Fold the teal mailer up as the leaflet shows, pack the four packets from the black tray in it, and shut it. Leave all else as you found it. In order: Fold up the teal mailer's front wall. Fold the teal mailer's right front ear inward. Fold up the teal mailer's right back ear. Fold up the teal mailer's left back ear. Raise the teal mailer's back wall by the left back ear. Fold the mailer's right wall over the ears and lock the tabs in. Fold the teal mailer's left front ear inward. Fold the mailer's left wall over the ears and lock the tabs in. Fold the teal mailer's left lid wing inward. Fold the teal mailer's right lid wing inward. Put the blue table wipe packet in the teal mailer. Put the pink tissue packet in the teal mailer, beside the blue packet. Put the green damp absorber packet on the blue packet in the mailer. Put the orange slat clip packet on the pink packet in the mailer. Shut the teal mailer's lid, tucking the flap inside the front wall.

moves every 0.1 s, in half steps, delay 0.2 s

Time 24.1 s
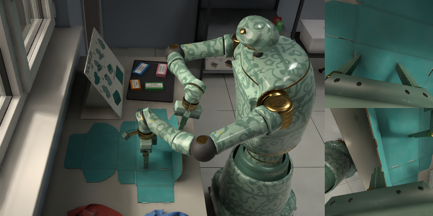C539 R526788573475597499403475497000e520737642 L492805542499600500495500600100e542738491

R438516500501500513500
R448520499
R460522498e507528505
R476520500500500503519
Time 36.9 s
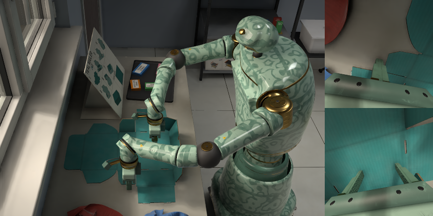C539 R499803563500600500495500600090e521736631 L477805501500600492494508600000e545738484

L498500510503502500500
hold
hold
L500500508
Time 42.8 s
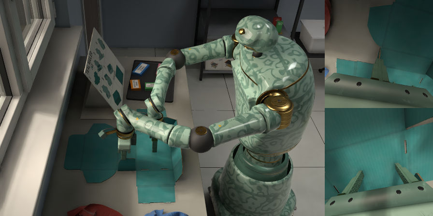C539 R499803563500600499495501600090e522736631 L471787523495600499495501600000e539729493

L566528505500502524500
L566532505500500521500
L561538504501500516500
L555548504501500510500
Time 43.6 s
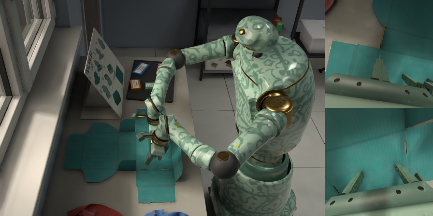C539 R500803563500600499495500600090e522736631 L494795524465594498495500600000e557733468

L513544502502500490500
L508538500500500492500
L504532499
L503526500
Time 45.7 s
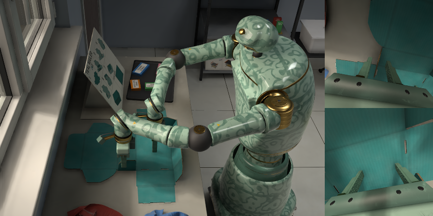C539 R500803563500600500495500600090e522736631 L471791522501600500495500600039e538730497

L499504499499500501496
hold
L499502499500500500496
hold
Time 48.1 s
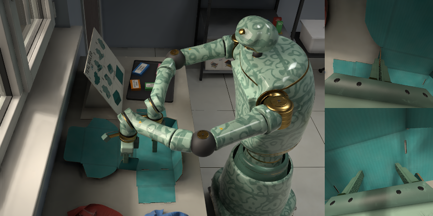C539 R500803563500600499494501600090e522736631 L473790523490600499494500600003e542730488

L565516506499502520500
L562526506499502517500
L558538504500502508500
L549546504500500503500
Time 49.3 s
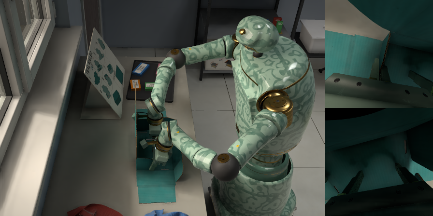C539 R500803563500600499494501600090e521735630 L499803524470595498495500600003e558736468

hold
R501484504
R501446507501500499471
R497412511
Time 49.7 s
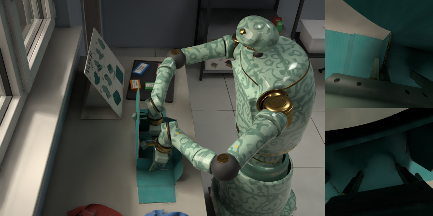C539 R500803563499600499494501600090e521735630 L499804524471596498495501600003e558736469

R498402521500500500460
R495408537501502499465
R495422554501502499470
R492450577
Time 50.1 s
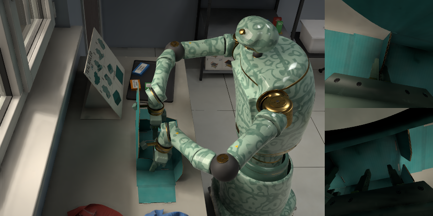C539 R500790565499600500494500600047e520725635 L499804524471596498495500600003e558736469

R491478597503500497491
R491498606
R491508606506500497500
R489518607507500499500
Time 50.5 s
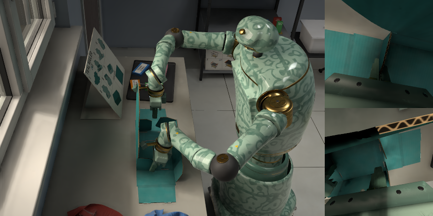C539 R499776581499600500495500600000e519717649 L499804524471596498495500600003e558736469

R488524606507500499500
R488528606
R489530604504500499500
R490538599506500500500
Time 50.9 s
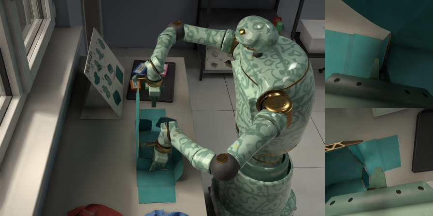C539 R498779602499600504495496600000e523718668 L499804524471596498495500600003e558736469

R490548590
R494560576504500499500
R496568558
R497564532
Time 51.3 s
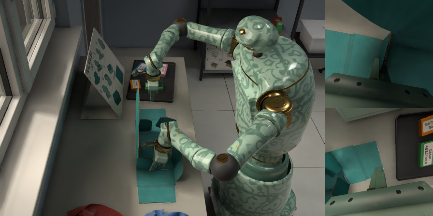C539 R496785621499600506495494600000e529723683 L499804524471596498495501600003e558736469

R498558513
R497544500500500500500
R497532497
R499516499
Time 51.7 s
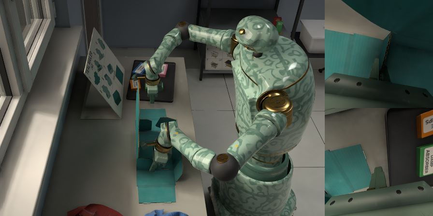C539 R496800631500600507495493600000e532730687 L499804524471596498495501600003e558736469

hold
hold
R498506489
R497504479
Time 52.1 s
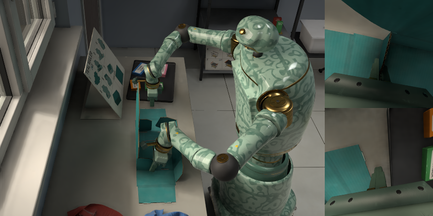C539 R496803631499600507495493600000e532732687 L499804524471596498495501600003e558736469

R496502469499498499500
R494500470
R495500480500498500500
hold
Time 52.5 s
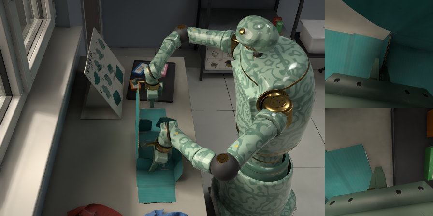C539 R496803628500600507495493600000e531732684 L499804524471596498495501600003e558736469

hold
R499498496
R499496496
R497490494
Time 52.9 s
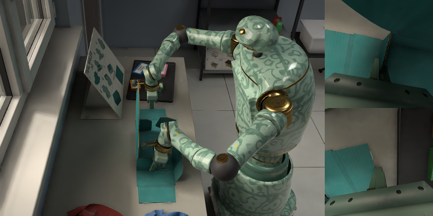C539 R495803626500600508494492600000e530732683 L499804524471596498495501600003e558736469

R497484494
R497478494496500498500
R498472491494500500500
R498466486492492500500
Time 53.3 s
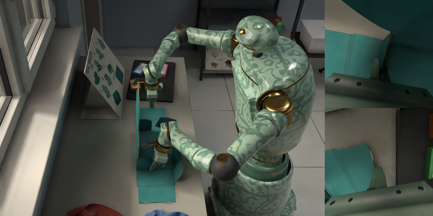C539 R495801626500600508494492600000e530731683 L499804524471596498495501600003e558736469

R499464482489484499500
R500468479486474499500
R500474476485466498500
R500480473483462499500
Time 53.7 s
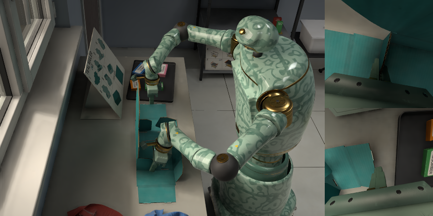C539 R495794624500600502487498599000e530728684 L499804524471596498495501600003e558736469

R501486469482462501500
R503490470480464502500
R504496469480464502500
R503500468480462502500
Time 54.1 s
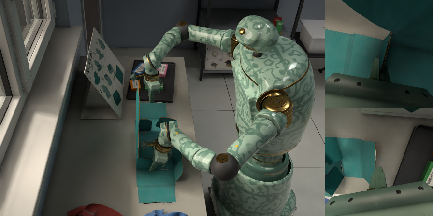C539 R495789620499600491462508592000e531729686 L499804524471596498495501600003e558736469

R501500469479462503500
R500502473478464506500
R501504475480466508500
R501504477480466508500
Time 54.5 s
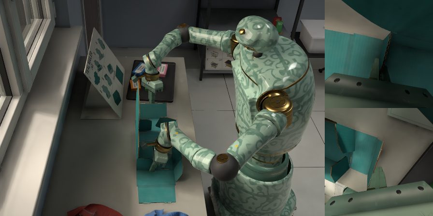C539 R496788614501597477439519577000e533733687 L499804524471596498495501600003e558736469

R501506477481466509500
R501512483483466511500
R501520489484466512521
R503524492485466513500
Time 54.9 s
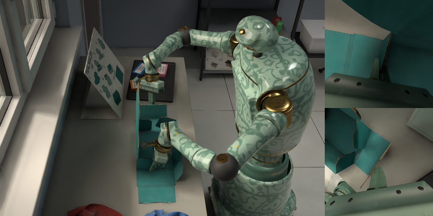C539 R496789610502593464421523557000e535737689 L499804524471596498495501600003e558736469

R506524492485464513540
R513524494485464516540
R519526497486466518540
R526526498491466517540
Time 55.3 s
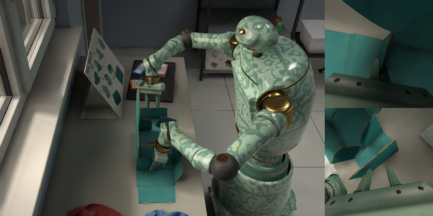C539 R497793608503589455407519532053e538743691 L499804524471596498495501600003e558736469

R527524497494466517525
R531524499496466520500
R533520500498468518500
R540500499499478511500
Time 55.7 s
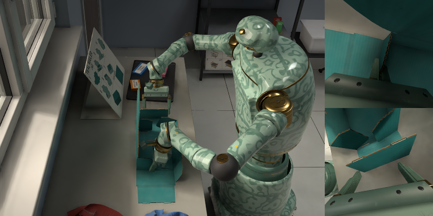C539 R502798608503587450401508507104e542748693 L499804524471596498495501600003e558736469

R541478495498490507500
R539464486498498513500
R532462476498500521500
R527466467499500531500
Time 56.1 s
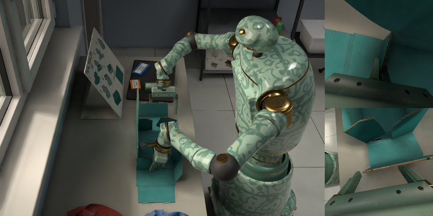C539 R511797608501587450400498494104e546748697 L499804525472596499495500600003e558736469

R520472463498498537500
R513478458498498537500
R509482454500500535500
R508482449504502531500
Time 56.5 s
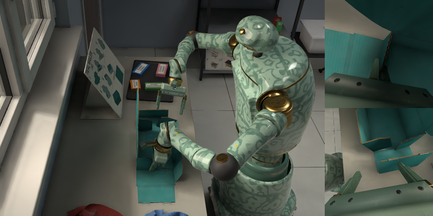C539 R516790603484585450403478494105e547748699 L499804525472596498495501600003e558736469

R507482445510506526500
R503484441516508521500
R499486439518508516500
R493488442518510511500
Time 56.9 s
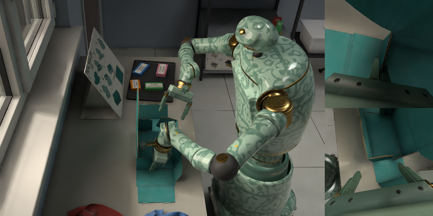C539 R518786591463581454411456495104e541752690 L499804525472596498495501600003e558736469

R487490444515510508500
R476490446515508505500
R467492452514506501500
R457496461510504496500
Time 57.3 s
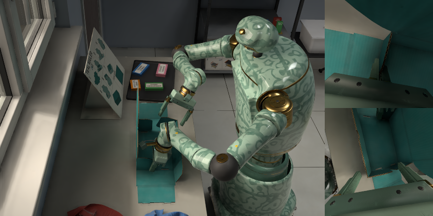C539 R517784579454582466414449495104e530753670 L499804525472596498495501600003e557736469

R453502469506504495500
R468502483
R485500492499500499500
hold
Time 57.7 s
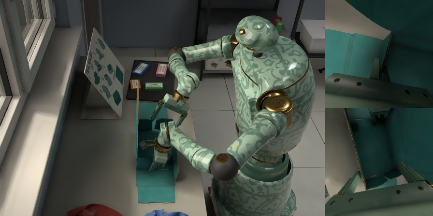C539 R508783572455585474413452495105e525749658 L499804525472596498495500600003e557736469

R497502500
hold
hold
hold
R496504498
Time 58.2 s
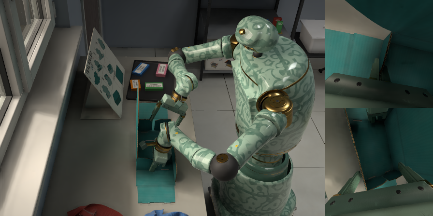C539 R508782572455585473413452495105e525749657 L499804525472596498495500600003e558736469

hold
hold
hold
R523496514494498500500 L501526499501500499508
R547492533487494498500
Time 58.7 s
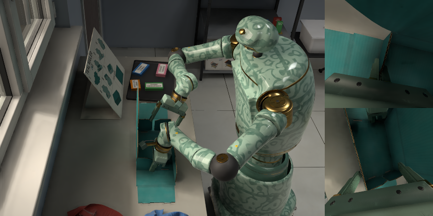C539 R508783572455585473412452495105e525749657 L499804525472596498495500600003e557736469

R545494559482492492500e533520589
R527500578482492484500
R513504591484492477500
R501502594487492474500
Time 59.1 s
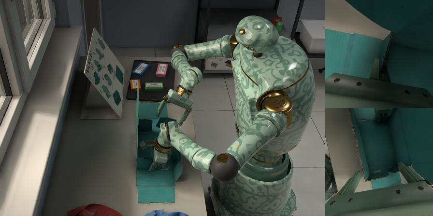C539 R515781580459584463411454496104e528751667 L499804525472596499495500600003e558736469

R493502596492494470500
R488504597493498466500
R487506598493498466500
R487506596494498467500
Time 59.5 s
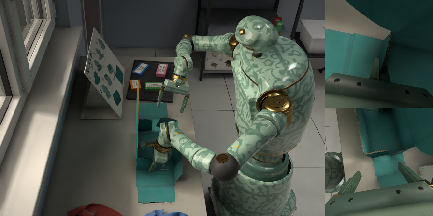C539 R516782600477586455404472495104e541749692 L499804525472596499495500600003e558736469

R486508597494498467500
R486516589497500470500
R492544556498500480500
R497568514
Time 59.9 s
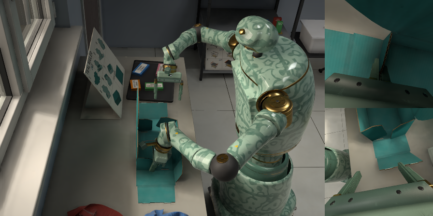C539 R514783618495587451401492494104e553742706 L499804525472596499495500600003e558736469

R501574475
R501562448
R502546436
R503530438
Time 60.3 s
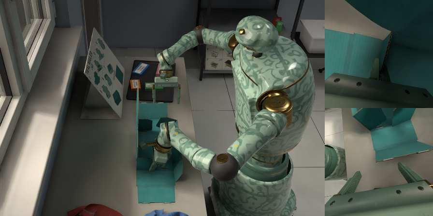C539 R513794623503586450400500494104e556745707 L499804525472596499495500600003e558736469

R504518451
R502512463
R500506479
hold
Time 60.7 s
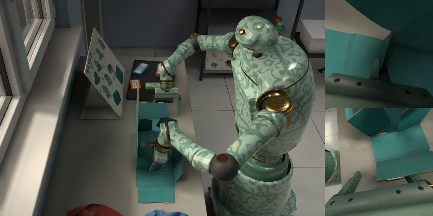C539 R514801611503587450400500494104e551752700 L499804525472596499495500600003e558736469

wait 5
R499500499
hold
hold
hold
R497498494
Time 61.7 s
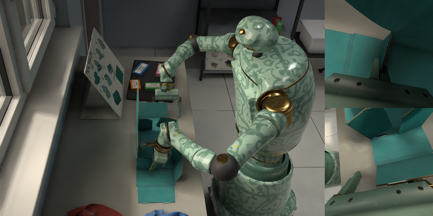C539 R514802609503587450400500495105e549753698 L499804525472596499495500600003e558736469

R498494491
R498488491
R499482493
R499476490499500501500
R499474487498498504500
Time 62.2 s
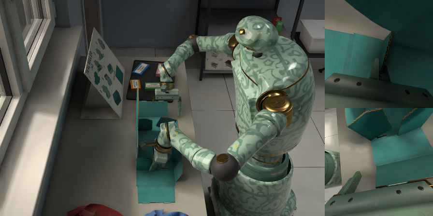C539 R514801608503587450400500495104e549753698 L499804525472596499495500600003e558736468

R499472484499498511500
R498472480498498515500
R498482486498498513500
hold
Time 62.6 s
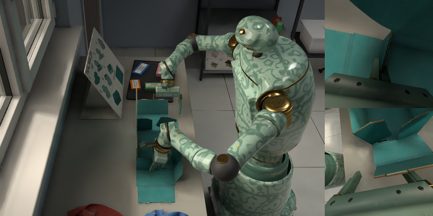C539 R514795606500587450400497495105e547751698 L499804525472596499495499600003e558736468

hold
hold
R505492485499500514500
R511484474499500528500
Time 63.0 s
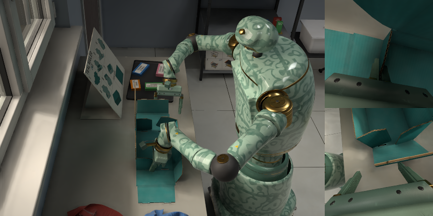C539 R514793605495586450401491495104e547751697 L499804525471596499495499600003e558736468

R513484467497500535500
R510486464498500534500
R508484458501500531500
R506482454507502529500
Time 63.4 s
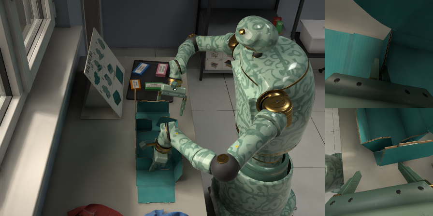C539 R516790601481584449403475495104e548752697 L499804525471596499495499600003e558736468

R505484449512504522500
R504484448515506516500
R501486448515508513500
R498488448516508512500
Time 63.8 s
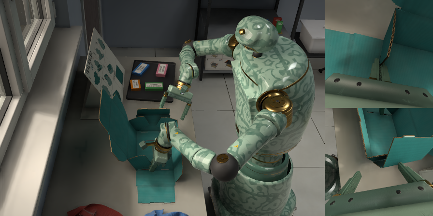C539 R518787593465581452409458495105e542757688 L499804525471596499495500600003e558736469

R490490447515508508500
R481490450515508505500
R471492456514506501500
R464494460511506498500
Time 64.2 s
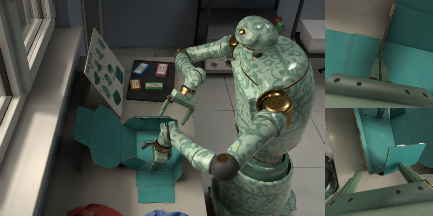C539 R518784581454581464414450496104e532757670 L499804525471596499495500600003e558736469

R458500468507504496500
R457502474503502494500
R471502486
R486502494
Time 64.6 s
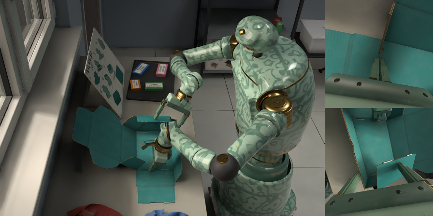C539 R511783573453584473413450495105e527753657 L499804525471596499495500600003e558736469

hold
hold
R500474506503500489500
R501450513508502479493
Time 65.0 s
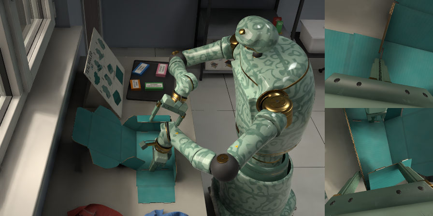C539 R508782572455585474412452495105e526753656 L499804525471596499495500600003e558736469

R495448507513504472500
R490466495517504468492
R485482484519504464500
R481494476520504466495
